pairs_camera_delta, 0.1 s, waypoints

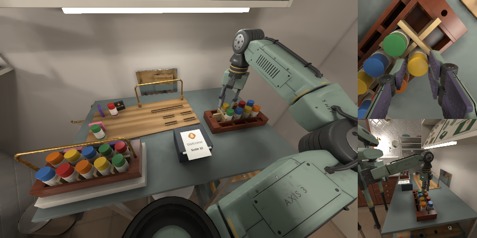R 222 -72 555, -1 74 68, -84 -38 40, 34. Base. Head -8 43. Camera 419, 0 -73 -68

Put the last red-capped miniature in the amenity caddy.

position x=-4 y=-14 z=-13 rotation rx=+0.5 ry=-0.1 rz=-0.7 | base forward=+0 left=+0 turn_left=+0.0
